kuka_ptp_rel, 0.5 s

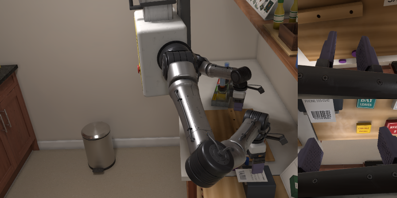R joints -4 72 -26 136 56 -84 51, 280 -350 1066, 0 0 -100, 0 -100 0, 94. L joints 32 29 -59 114 43 -103 39, 387 107 1019, 0 0 -100, -44 -90 0, 35. Torso joints 644. Base. Camera -105 -1217 1861, 3 87 -49, 99 -8 -8

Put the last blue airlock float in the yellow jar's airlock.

L: PTP_REL {A1 2.00, A2 -19.04, A3 -7.99, A4 -12.64, A5 -6.69, A6 -1.29, A7 6.82}
